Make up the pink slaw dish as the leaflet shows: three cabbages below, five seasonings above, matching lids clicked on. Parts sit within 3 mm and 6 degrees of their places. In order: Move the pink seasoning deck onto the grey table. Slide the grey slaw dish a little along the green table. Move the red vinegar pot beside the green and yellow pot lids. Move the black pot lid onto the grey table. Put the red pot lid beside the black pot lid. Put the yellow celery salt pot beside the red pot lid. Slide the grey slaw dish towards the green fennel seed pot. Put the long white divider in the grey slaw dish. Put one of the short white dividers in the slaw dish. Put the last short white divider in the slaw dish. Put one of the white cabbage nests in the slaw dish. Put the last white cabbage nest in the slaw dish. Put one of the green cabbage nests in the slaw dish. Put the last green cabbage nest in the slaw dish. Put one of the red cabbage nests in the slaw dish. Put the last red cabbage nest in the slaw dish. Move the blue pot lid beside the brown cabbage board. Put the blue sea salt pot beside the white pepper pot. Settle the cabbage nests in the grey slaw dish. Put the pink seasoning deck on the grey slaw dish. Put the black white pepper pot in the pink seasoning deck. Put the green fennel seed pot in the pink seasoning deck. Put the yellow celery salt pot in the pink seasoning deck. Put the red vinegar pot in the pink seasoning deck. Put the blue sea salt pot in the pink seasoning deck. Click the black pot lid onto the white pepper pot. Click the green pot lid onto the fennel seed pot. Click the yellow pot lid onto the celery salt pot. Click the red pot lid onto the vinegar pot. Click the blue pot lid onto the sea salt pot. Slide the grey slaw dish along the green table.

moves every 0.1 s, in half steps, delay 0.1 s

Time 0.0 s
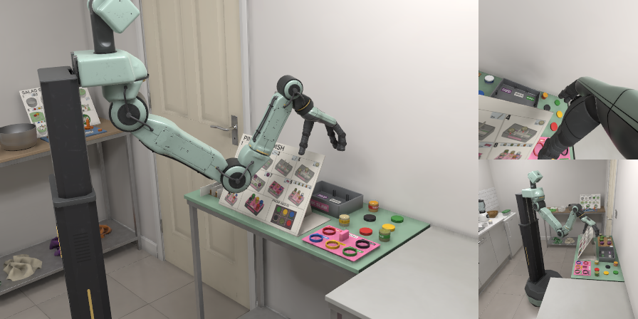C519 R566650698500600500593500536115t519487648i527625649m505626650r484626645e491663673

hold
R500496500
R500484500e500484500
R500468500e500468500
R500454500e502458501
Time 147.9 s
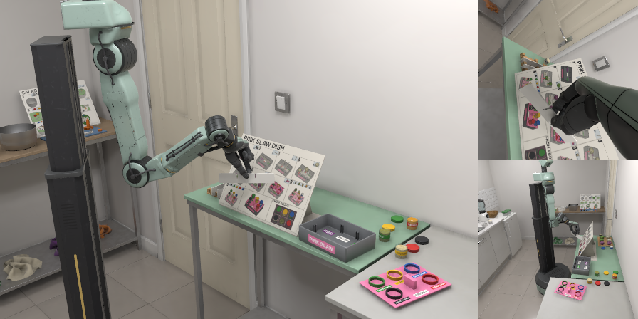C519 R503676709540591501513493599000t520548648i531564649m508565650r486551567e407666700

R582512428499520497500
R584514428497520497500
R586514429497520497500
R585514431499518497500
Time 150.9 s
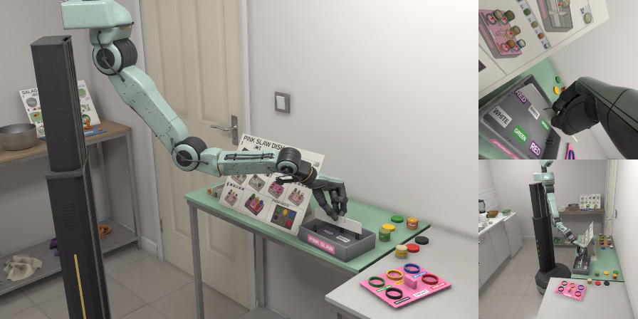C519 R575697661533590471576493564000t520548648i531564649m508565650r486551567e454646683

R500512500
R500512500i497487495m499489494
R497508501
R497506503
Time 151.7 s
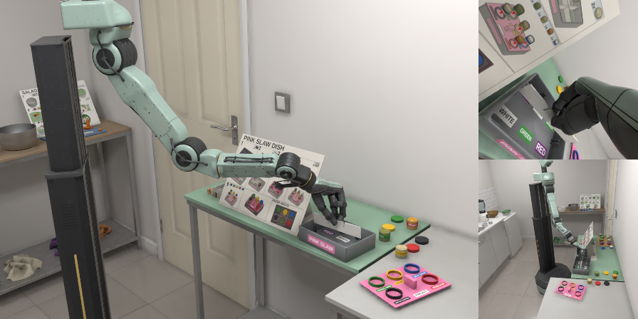C519 R574701662533590471576493564000t520548648i531564650m507564649r486551567e454646683

R503510497507500504500
R503508497505500504500
R501508498
R500510500
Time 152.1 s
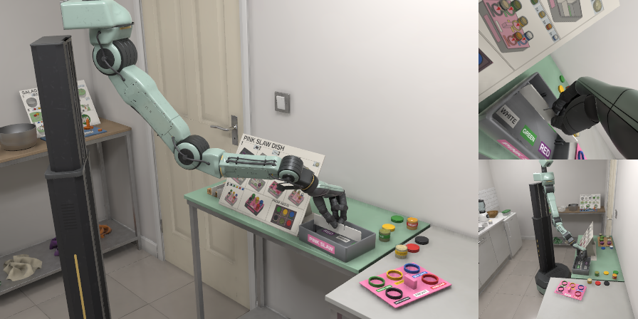C519 R575704661531592475576492564000t520548648i531564650m507564649r486551567e457644681

R500512500
R500510500
R500510500
R500512500
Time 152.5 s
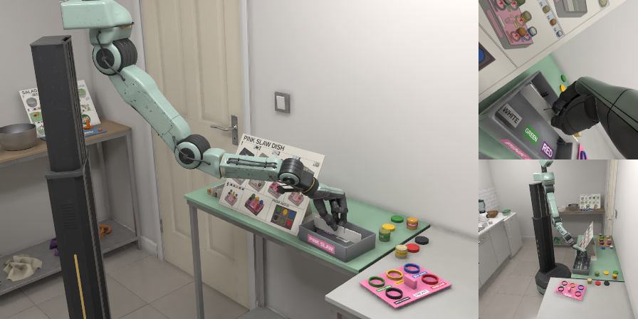C519 R575706661530592475576492564000t520548648i531564650m507564649r486551567e457643681

R500512500
R500510500
R500510500
R500510500
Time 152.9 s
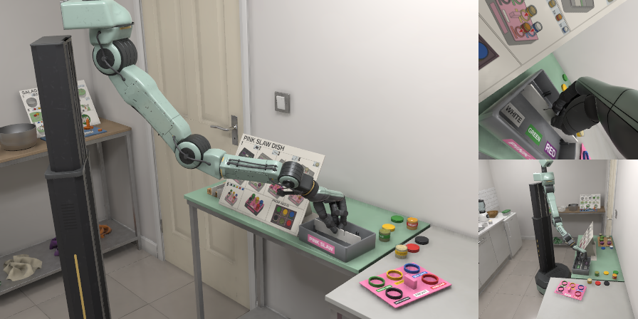C519 R575709661530592475576492564000t520548648i531564650m507564649r486551567e457643681

R500510500
R500510500
R500510500
R500508500
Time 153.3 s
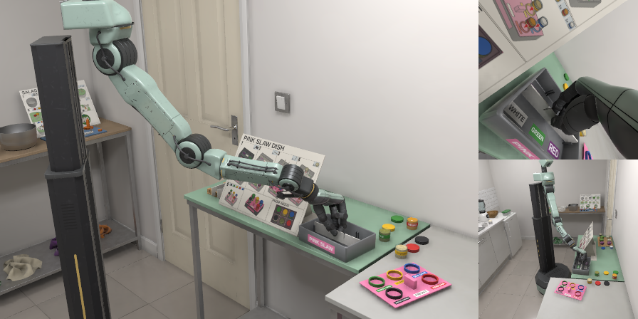C519 R575711661530592475576492564000t520548648i531564650m507564649r486551567e458643681

R500504500
R500502500
hold
hold
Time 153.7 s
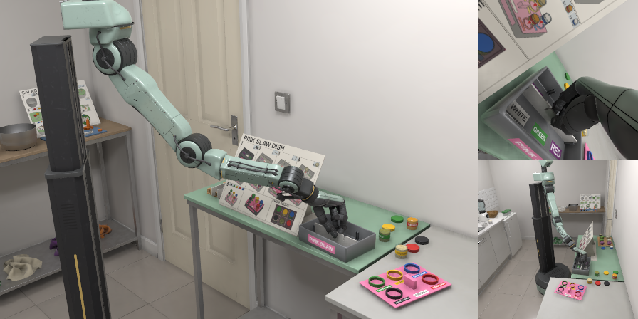C519 R575712661530592475576492564000t520548648i531564650m507564649r486551567e458642681

Rt502517494i497491496m500493496
R500502500t501505499i499497499m500498499
Rt500499500i500501500m500501500
hold
Ri500501500m500501500
Rt500499500i500501500
Rt500497500i500503500m500503500
R499496502t500494500i500507500m500506500r500498504
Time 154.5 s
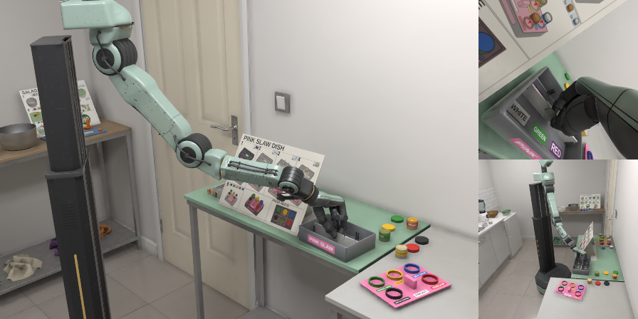C519 R575713661530592475576492564002t520545649i531566650m508567650r486551567e458642681

R497476501502502501500i500505500m500505500r500499506
R493456502502504501500t500497500r500499506
R475452505504508501500r500499507
R456460511506514502500r500499506
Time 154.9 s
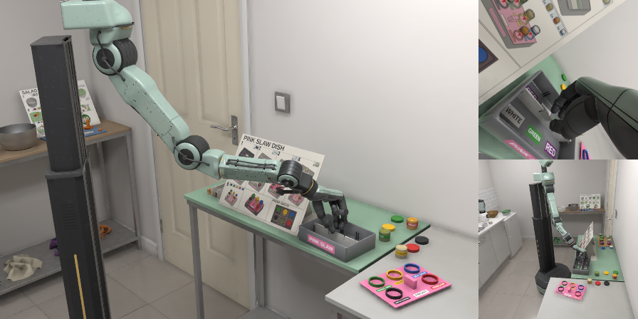C519 R574706661530592475578491562013t519540649i531572650m508572650r487550574e456644682

R450464513506518502500r500499505
R444466518508520502500
R436470523508522501500
R428472527510526501500
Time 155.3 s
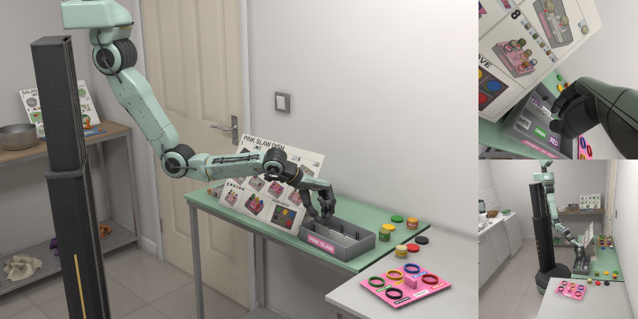C519 R561698665526594477586489550013t520540649i531572650m508572650r487549580e444653686

R421472536512530502500
R418474547513530500500
R417480557511532499500
R419482564511532499500
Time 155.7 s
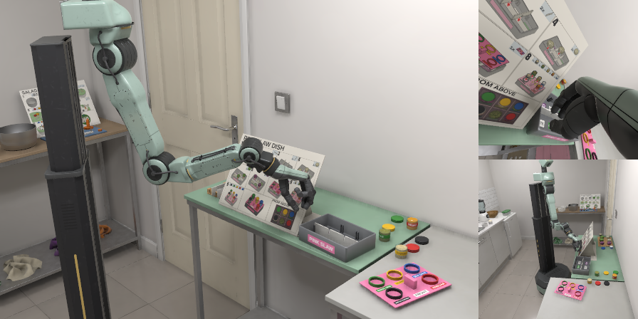C519 R544692674522595480595484529013t520540649i531572650m508572650r487549580e426662694

R420486571513530500500
R424490574513530500500
R427492577511530499500
R428494580509530499500
